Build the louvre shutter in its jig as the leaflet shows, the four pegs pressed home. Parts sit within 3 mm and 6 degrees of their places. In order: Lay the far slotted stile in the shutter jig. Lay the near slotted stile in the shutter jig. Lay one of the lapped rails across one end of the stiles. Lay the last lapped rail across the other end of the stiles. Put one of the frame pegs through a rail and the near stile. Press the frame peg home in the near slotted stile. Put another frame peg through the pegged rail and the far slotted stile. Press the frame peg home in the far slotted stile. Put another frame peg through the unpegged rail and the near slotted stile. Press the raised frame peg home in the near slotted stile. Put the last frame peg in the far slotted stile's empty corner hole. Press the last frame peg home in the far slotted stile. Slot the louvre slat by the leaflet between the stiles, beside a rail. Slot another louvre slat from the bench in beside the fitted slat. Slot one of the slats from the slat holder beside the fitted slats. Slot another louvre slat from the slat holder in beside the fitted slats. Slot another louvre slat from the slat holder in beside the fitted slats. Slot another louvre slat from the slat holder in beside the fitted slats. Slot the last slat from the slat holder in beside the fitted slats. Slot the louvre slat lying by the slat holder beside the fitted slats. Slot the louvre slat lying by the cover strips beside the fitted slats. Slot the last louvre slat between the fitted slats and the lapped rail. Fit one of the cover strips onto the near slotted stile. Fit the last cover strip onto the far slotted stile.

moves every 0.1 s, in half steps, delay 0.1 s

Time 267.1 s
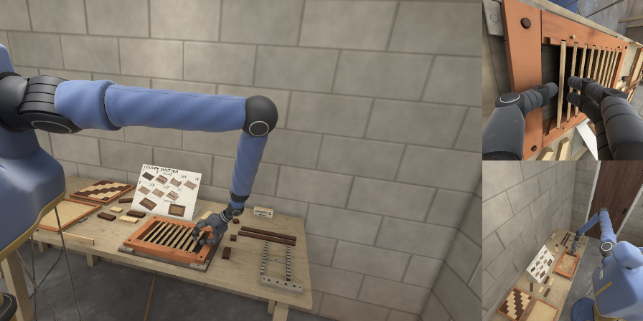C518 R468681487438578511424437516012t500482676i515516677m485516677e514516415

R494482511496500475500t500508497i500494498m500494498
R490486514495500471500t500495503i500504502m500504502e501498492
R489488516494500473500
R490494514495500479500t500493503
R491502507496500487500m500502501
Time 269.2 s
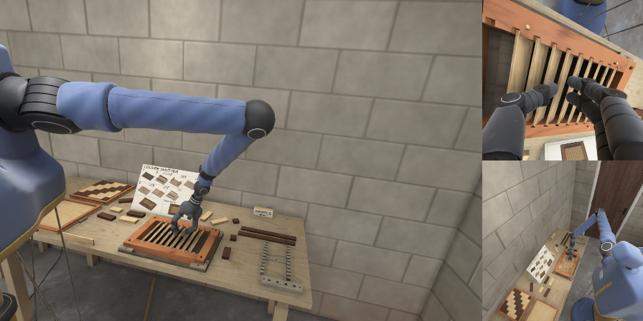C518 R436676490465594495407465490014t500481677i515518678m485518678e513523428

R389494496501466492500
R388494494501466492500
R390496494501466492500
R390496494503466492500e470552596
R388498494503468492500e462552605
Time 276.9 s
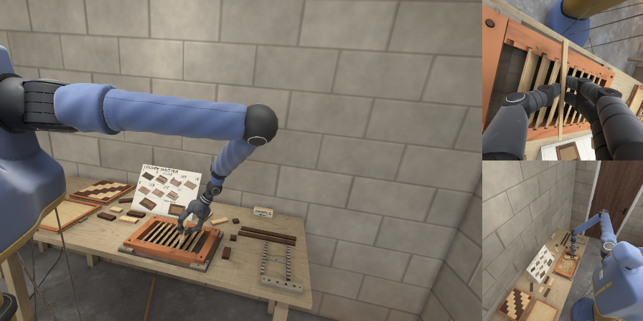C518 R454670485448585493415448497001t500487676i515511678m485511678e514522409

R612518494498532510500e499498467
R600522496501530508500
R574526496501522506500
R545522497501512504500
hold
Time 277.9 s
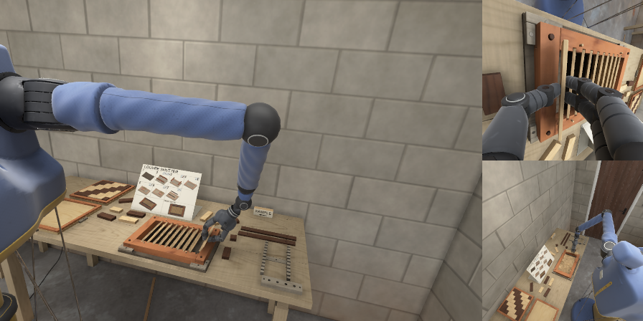C518 R478677484442581505420442516001t500487676i515511678m485511678e514522404

hold
hold
R496498501
hold
hold
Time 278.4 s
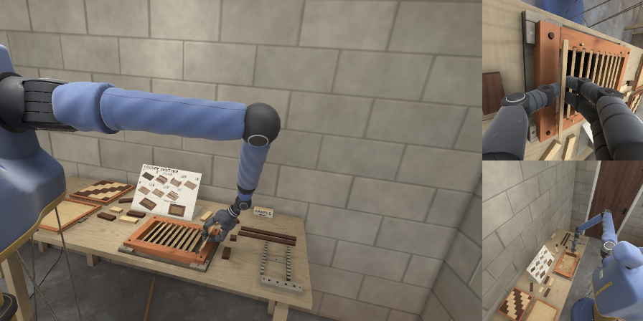C518 R477677485442581505420442516001t500487676i515511678m485511678e514522405

hold
R498498498
R494500499
R492504501502502502500
R490506500
R490506498500502502500
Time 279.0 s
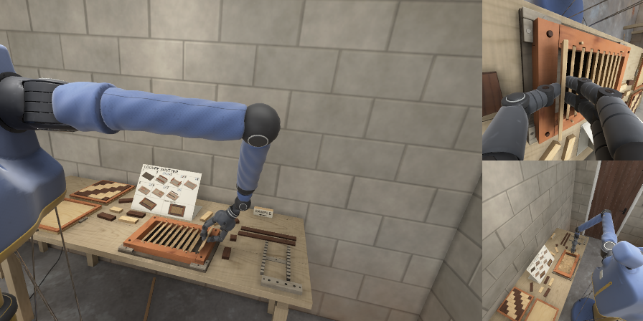C518 R476678485441580506421441516001t500487676i515511678m485511678e514522406

R492504501
R496504501498504500500
R496504499496504499500
R494504499496504501500
R494502501
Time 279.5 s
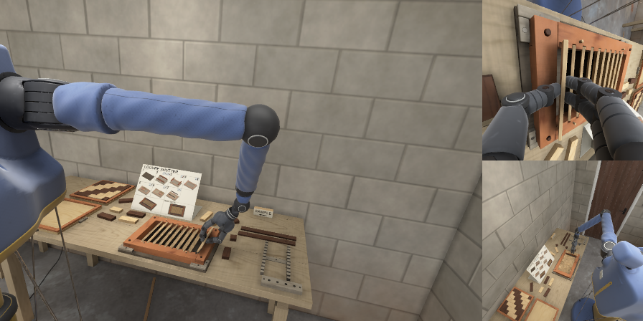C518 R475680485440580505422441520001t500487676i515511678m485511678e514523408

R495500503
R495500503
hold
R498500500502500498500
R498500500
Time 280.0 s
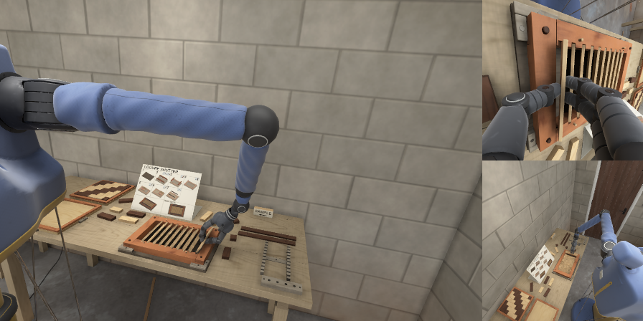C518 R474681486440580505422441520001t500487676i515511678m485511678e514524409

R496502499504500499500
R496502499506500499500
R498504498506500499500
R498504498506500499500
R496504497504502499500e499498508
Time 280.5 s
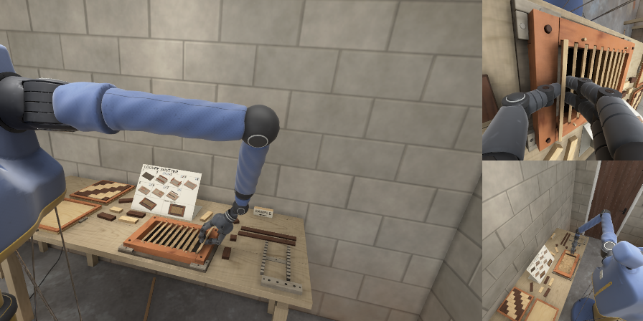C518 R474682486441580509422440517001t500488676i515511678m485512678e514523408

R492504497504504499500t500516493i500486494m500486494e501494508
Re500496512
R500498500500500500500
R500498500498498500500
R498500502498498500500
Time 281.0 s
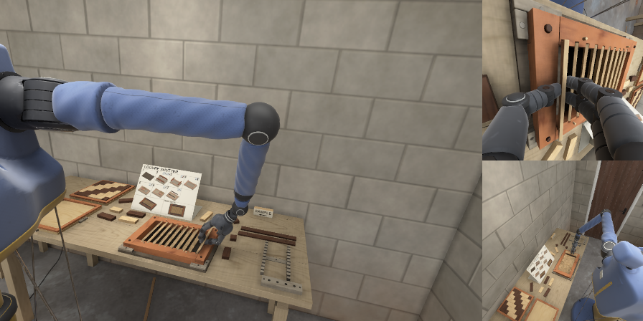C518 R474682486442580511421441517001t500488676i515512678m485512678e514522408

hold
R498500500
hold
R498496500
hold
R498498500
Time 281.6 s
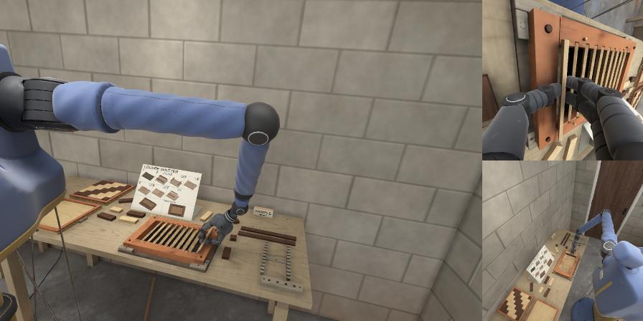C518 R474682486442581510421441517001t500488676i515512678m485512678e514522408

hold
R498496498
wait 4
Rt500508497i500493497m500492497
Rt500501500i500499500m500499500
Rt500499500i500501500m500502500
Rt500497500i500503500m500503500
Rt500496499i500503499m500503499
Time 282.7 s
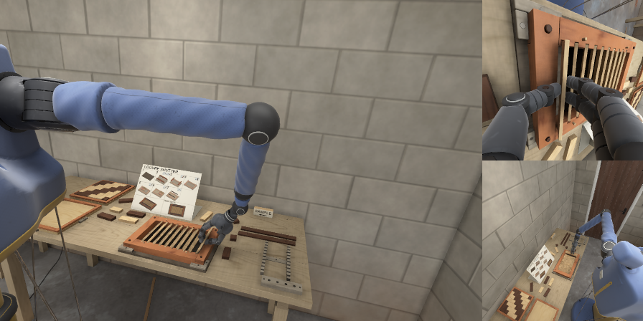C518 R474682486442581510421441517005t500487676i515514679m485514679e514522408

Rt500493500i500505499m500505499
Rt500492501m500504500
Rt500492501i500503500
Rt500491502
hold
